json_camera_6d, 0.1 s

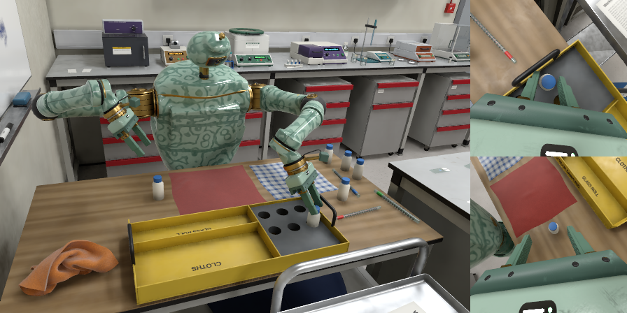R -292 -30 1105, 53 76 37, -3 45 -89, 71. L 237 148 1017, 45 89 12, -51 36 -78, 37. Base. Camera 1462, 5 -90 -44
{"right": {"position": [-0.292, -0.030, 1.105], "rotation": [0.846, -0.466, -0.259, -0.026, 0.449, -0.893], "gripper": 0.071}, "left": {"position": [0.237, 0.148, 1.017], "rotation": [0.735, -0.289, -0.613, -0.509, 0.362, -0.781], "gripper": 0.037}, "base": [0.000, 0.000, 0.000]}

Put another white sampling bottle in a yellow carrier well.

{"right": {"position": [-0.292, -0.030, 1.105], "rotation": [0.846, -0.467, -0.259, -0.026, 0.449, -0.893], "gripper": 0.071}, "left": {"position": [0.237, 0.116, 1.008], "rotation": [0.735, -0.290, -0.613, -0.510, 0.361, -0.781], "gripper": 0.040}, "base": [0.000, 0.000, 0.000]}
